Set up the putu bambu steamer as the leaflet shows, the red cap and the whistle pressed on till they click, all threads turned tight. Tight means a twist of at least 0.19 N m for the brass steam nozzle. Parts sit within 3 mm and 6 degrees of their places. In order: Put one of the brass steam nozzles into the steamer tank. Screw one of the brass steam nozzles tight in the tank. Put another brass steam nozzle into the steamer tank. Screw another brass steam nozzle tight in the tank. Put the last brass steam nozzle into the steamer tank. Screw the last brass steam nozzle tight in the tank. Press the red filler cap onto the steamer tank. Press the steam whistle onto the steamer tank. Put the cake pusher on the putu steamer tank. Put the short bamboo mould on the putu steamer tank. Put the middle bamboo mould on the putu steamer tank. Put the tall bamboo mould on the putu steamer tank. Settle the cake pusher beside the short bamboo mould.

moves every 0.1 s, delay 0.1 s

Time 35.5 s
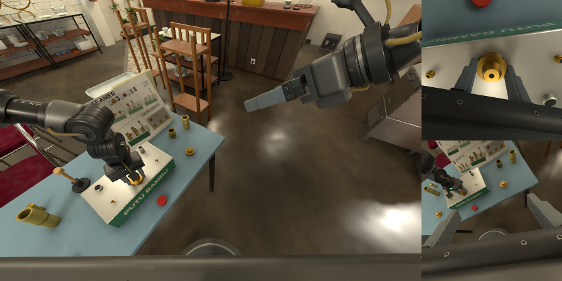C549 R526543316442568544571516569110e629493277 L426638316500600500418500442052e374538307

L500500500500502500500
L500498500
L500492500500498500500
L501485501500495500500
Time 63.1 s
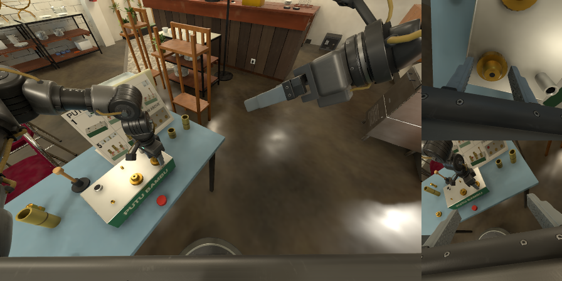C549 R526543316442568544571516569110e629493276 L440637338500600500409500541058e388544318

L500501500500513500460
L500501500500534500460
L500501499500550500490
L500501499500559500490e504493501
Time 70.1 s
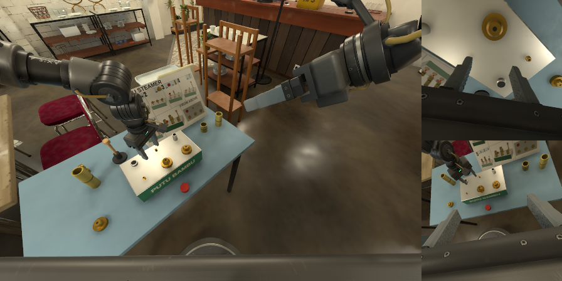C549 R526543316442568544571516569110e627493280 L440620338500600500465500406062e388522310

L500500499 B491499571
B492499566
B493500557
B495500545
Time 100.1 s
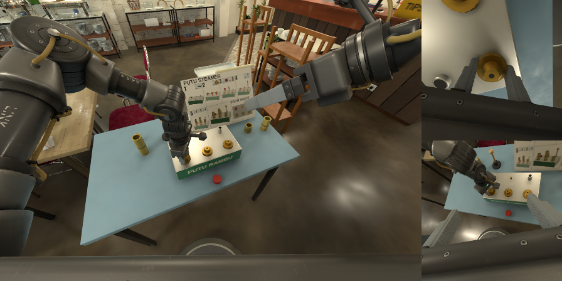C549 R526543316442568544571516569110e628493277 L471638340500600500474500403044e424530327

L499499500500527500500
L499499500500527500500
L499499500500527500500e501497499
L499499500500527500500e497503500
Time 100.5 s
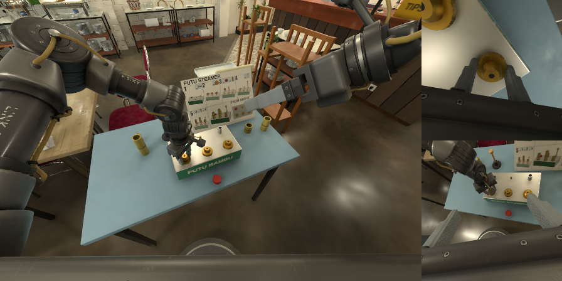C549 R526543316442568544571516569110e628493277 L471638340500600500438500422044e425529327

L499499500500527500500
L499499500500526500500
L499499500500526500500
L499499500500527500500
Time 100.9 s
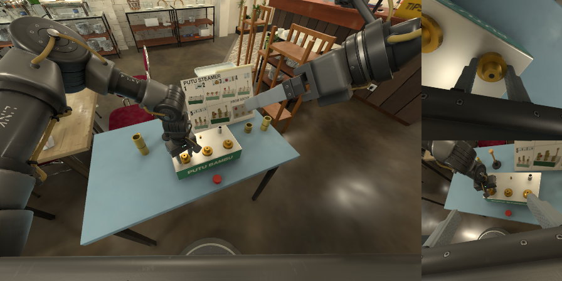C549 R526543316442568544571516569110e629493276 L471637340500600500417500444044e425529327

L499499500500527500500
L499499500500526500500
L499499500500517500500
hold
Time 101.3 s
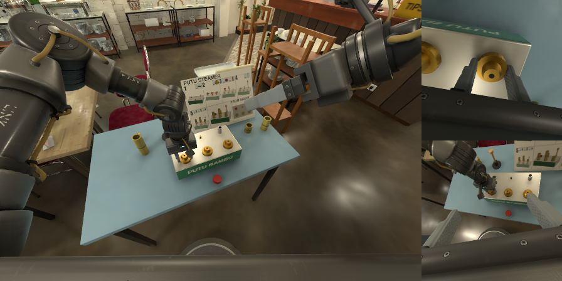C549 R526543316442568544571516569110e628493276 L471637340500600500403500475044e426527327

hold
L499499500500501500500
hold
L499499500500497500514
L499499500500489500500
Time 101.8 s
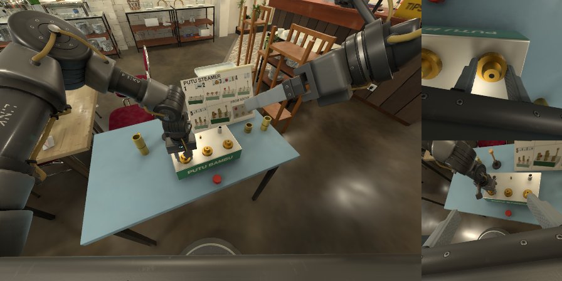C549 R526543316442568544571516569110e628493276 L471637340500600500403500477044e426527327

L499499500500473500500
L500500500500456500500
L501500500500444500500
L501500500500439500500
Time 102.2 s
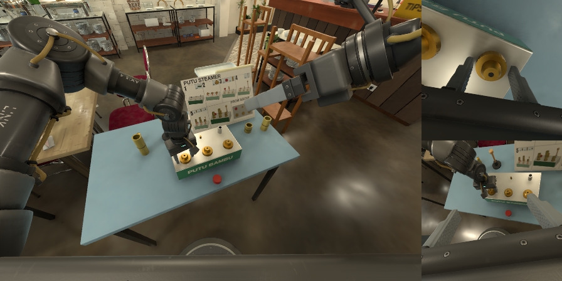C549 R526543316442568544571516569110e629493276 L471637340500600500426500432058e423530327

L500500500500438500500
L500500500500438500500
L500500500500438500500e495509501
L500500500500437500500
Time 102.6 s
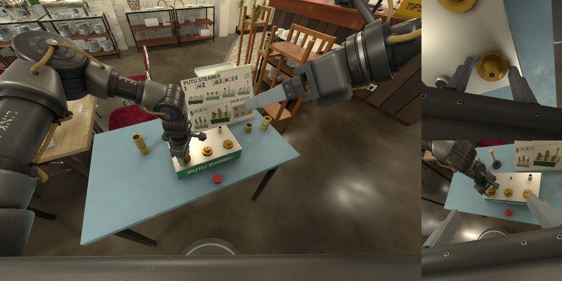C549 R526543316442568544571516569110e629493276 L471637340500600500501500400058e421535328

L500500500500438500500
L500500500500438500500
L500500500500446500500
L500500500500462501500
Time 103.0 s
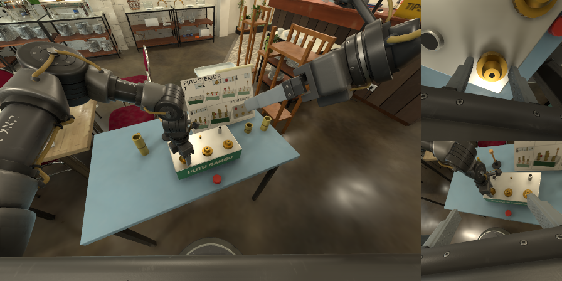C549 R526543316442568544571516569110e629493276 L471637340500600500573500431058e418539328

L500500499500484501460
L500500499500504500460
L500500499500518500460
L500500500500525500460e503494500
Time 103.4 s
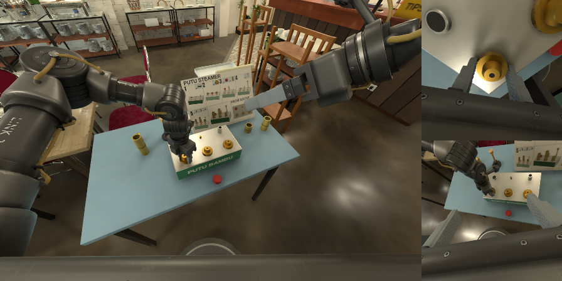C549 R526543316442568544571516569110e628493276 L471637340500600500576500435045e418540328

L500500500500527500490
L499500500500529500490
L499500500500526500490
L500500500500520500500
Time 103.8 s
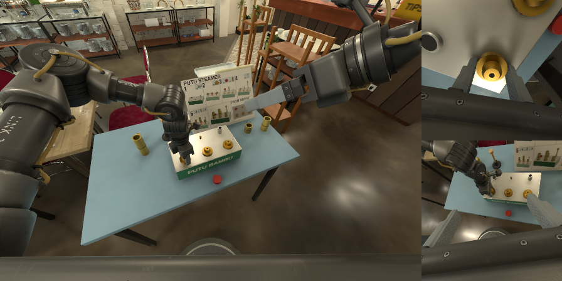C549 R526543316442568544571516569110e628493277 L471638340500600500550500413048e419538328

L500500500500513500500
L500500500500510500500
L500500500500510500500
L500500500500510500500
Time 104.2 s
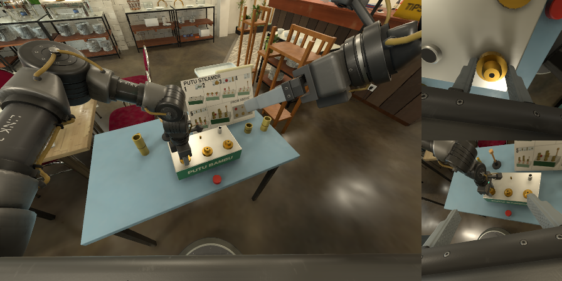C549 R526543316442568544571516569110e629493277 L471638340500600500536500407047e420538328

L500500500500513500500
L500500500500519500500
L500500500500525500500e503492499
L500500500500527500490
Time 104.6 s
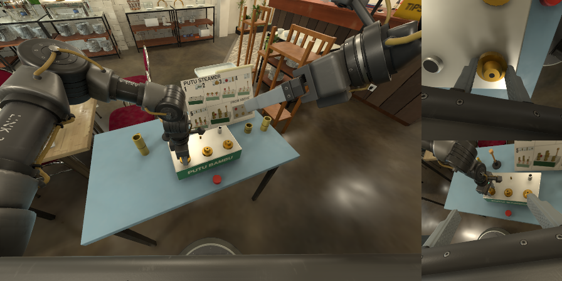C549 R526543316442568544571516569110e629493277 L471638340500600500513500401045e420536328

L500500500500528500490
L500500500500529500490
L499500500500526500490
L500500500500519500490
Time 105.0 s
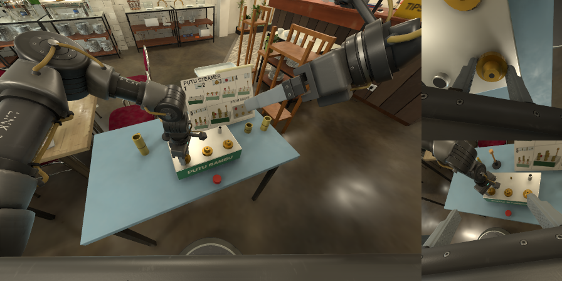C549 R526543316442568544571516569110e629493276 L471637340500600500478500402048e422534328

L500499500500513500490
L500499500500511500500
L500499500500510500500
L500500500500510500500
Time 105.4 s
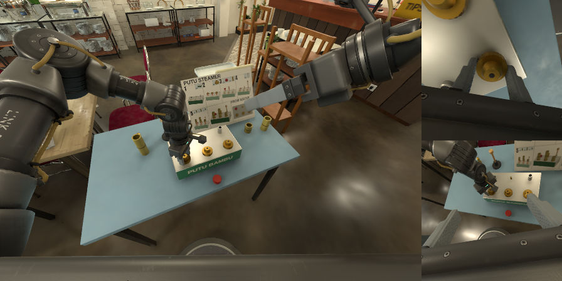C549 R526543316442568544571516569110e629493276 L471637340500600500463500407047e422533328

L500500500500513500500
L500500500500520500500
L500500500500525500500
L500499500499527500490
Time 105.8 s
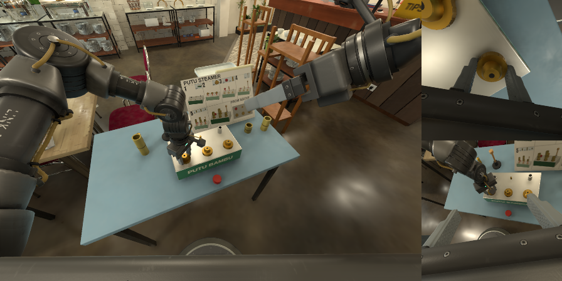C549 R526543316442568544571516569110e629493277 L471637340500600500442500419044e423532328

L500499500499527500490
L500500500500528500490e505492499
L500500500500500500490
L500500500500490500490
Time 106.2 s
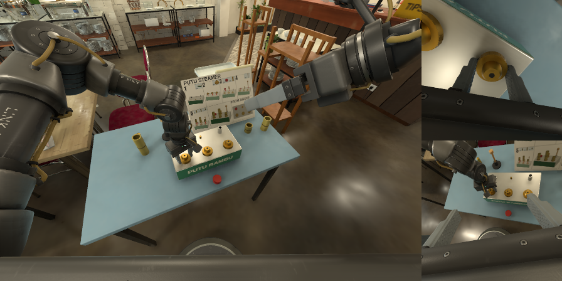C549 R526543316442568544571516569110e629493277 L471638340500600500423500436047e424530327

L500500500500490500490
L500500500500500500500
hold
hold
hold
L500500500500502500500
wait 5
L500501500
hold
hold
L500501500500502500516
hold
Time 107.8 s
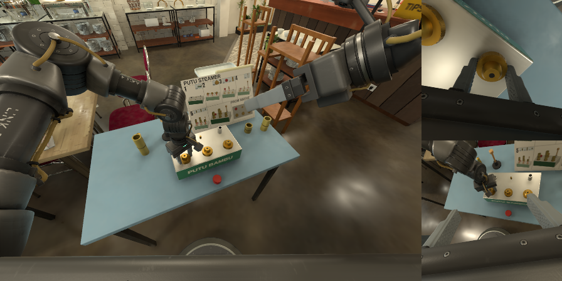C549 R526543316442568544571516569110e629493277 L471638340500600500429500430046e424531328

hold
hold
L500498500
L500490500500498499500
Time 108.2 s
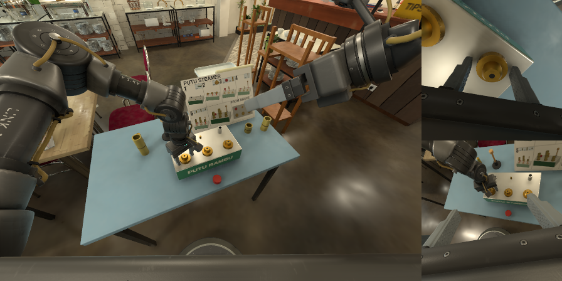C549 R526543316442568544571516569110e629493276 L471638340500600500428500431062e424531327

L500481499500495497500
L502475498500490494500
L504475496500485492500
L505478493500483490500
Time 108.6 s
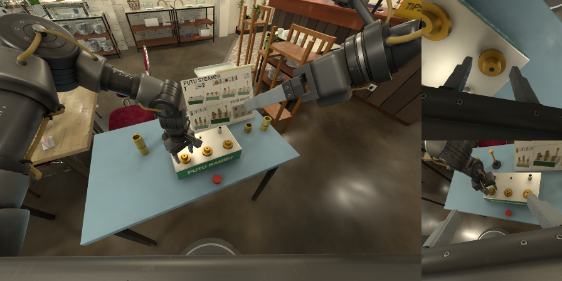C549 R526543316442568544571516569110e628493277 L471631340505600500435504424062e417526325

L506482491500482490500
L508487488500482490500
L510492485500482490500
L511497482500482490500
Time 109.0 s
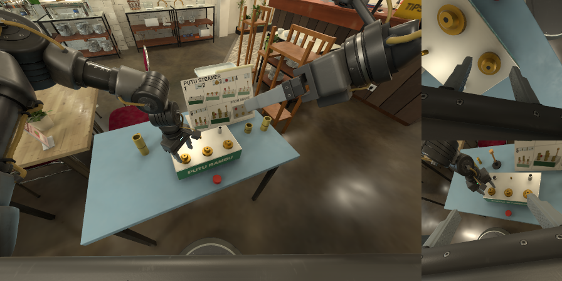C549 R526543316442568544571516569110e629493277 L475624335519598504459512410062e408526323

L512502479500482489500
L513506478500482489500
L515509478500482490500
L518510481500482490500
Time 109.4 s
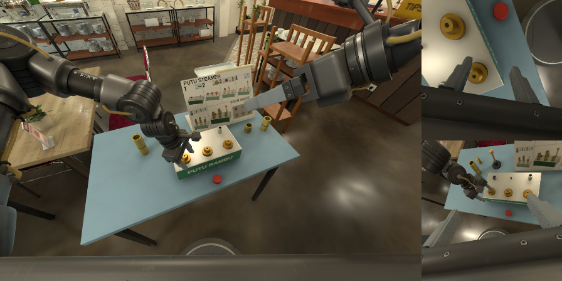C549 R526543316442568544571516569110e629493277 L479625328530595510481516403062e404532323

L520511484500482490500
L522510489500482490500
L524510492500482490500
L526510498500482490500
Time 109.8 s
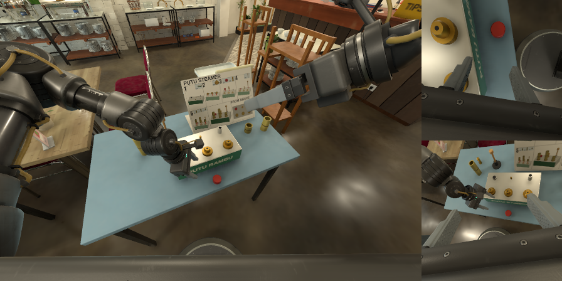C549 R526543316442568544571516569110e629493277 L487629323539590518507517402062e407540326

L528511501500482489500e521521508
L528511505500482489500
L526512506500482490500
L522514506500482490500
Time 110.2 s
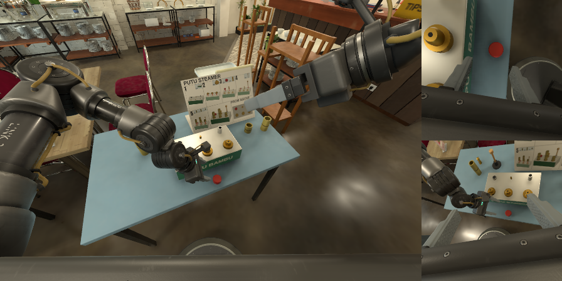C549 R526543316442568544571516569110e629493276 L498633324545585528533514407062e415548328

L519516505501482490500
L516520505501482490500
L513522505500482490500
L510526504500482490500
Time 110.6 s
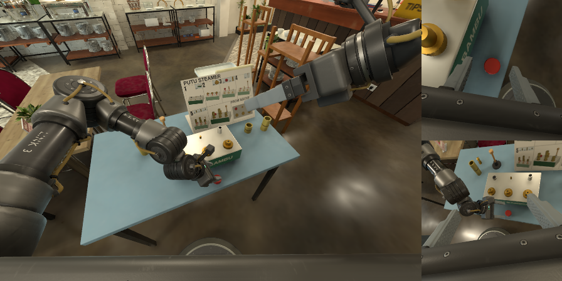C549 R526543316442568544571516569110e629493276 L505640326548578540556508417062e421561329

L506527503500483490500
L503526502501487492500e493541490
L500522501501491495500e493531491
L500513500501495498500
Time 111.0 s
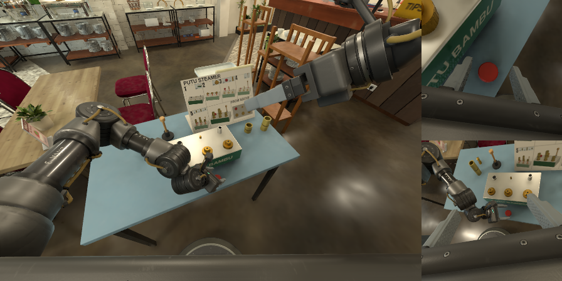C549 R526543316442568544571516569110e629493276 L507650327547573550572501431062e419576326

L500505500500498499500
hold
hold
L500501500500500500496
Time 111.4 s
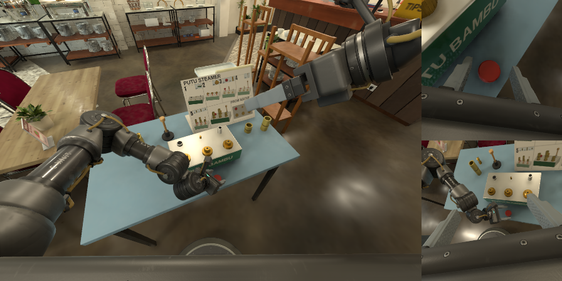C549 R526543316442568544571516569110e628493276 L507653327547572551574500433062e419578325

L500506500
L500512501500499500500
L500514501
L500513501501499500500
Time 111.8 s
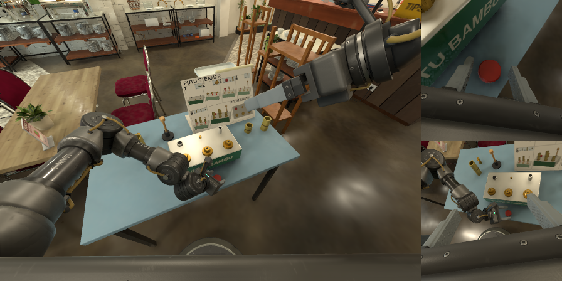C549 R526543316442568544571516569110e629493277 L507655327546572552575500434058e419581324

L500508501
hold
hold
hold
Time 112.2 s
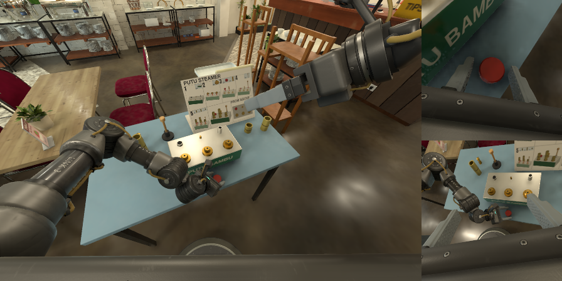C549 R526543316442568544571516569110e629493276 L507658328546572553575500434058e419583323

L500500500500500500460
L500500500500500500460
L500500500500500500460
L500500500500500500460
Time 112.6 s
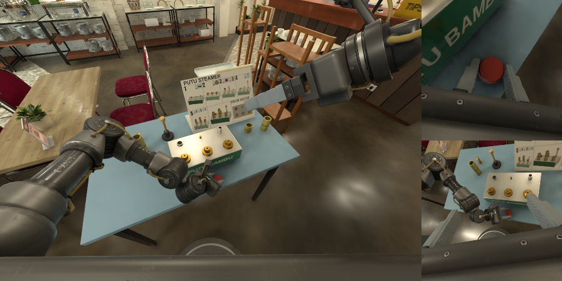C549 R526543316442568544571516569110e629493276 L507658328546572552575500434039e419583323

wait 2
L500494500
L500483499
L500468500
L500455501e514464514
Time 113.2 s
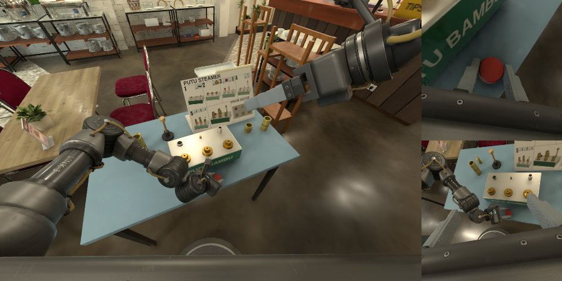C549 R526543316442568544571516569110e629493276 L508654327546572552575500434039e419580324

L496448504e519448516
L490445509e514438513
L482449515499498501500e498439508
L473455522499496501500e481447501
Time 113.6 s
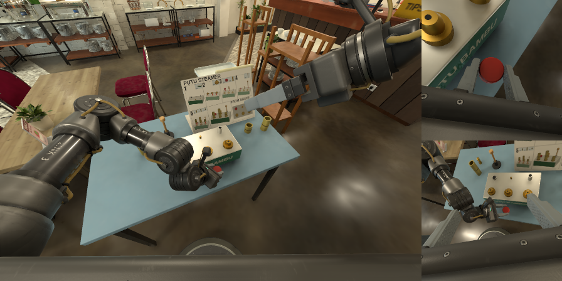C549 R526543316442568544571516569110e628493276 L505634330546571552575500434039e422559329

L465464528500494500500e464460495
L459474532500493500500e451478489
L455484535500493500500e443490484
L454492537500493500500
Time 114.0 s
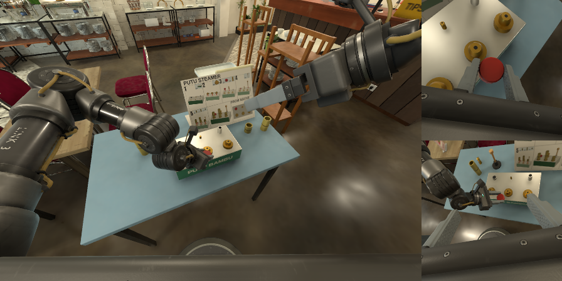C549 R526543316442568544571516569110e629493277 L489621342541572556581500441039e405548326

L454497537500494500500
L454501537500494500500
L455507534500494500500
L459513531501493500500
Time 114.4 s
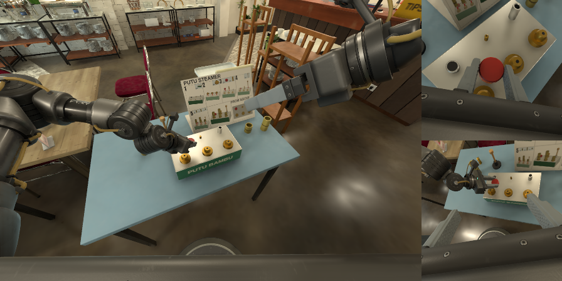C549 R526543316442568544571516569110e629493276 L472621356536572559585500448039e385552317

L469519524501493500500
L482524514500494500500
L493521506500496500500
L498511501
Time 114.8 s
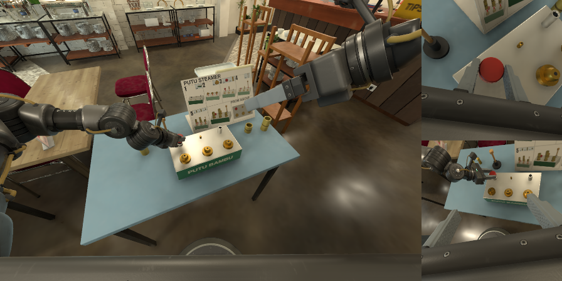C549 R526543316442568544571516569110e629493276 L463628363532572561589500454039e380559313

hold
hold
hold
L500505500
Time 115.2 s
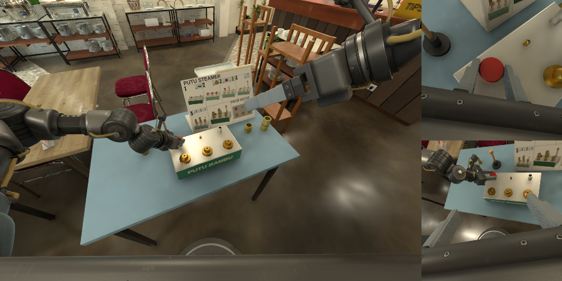C549 R526543316442568544571516569110e629493277 L463630363531572562589500455039e380560312

L501510500
L501512500e502507500
L500510500e502504500
L500508500e500506499
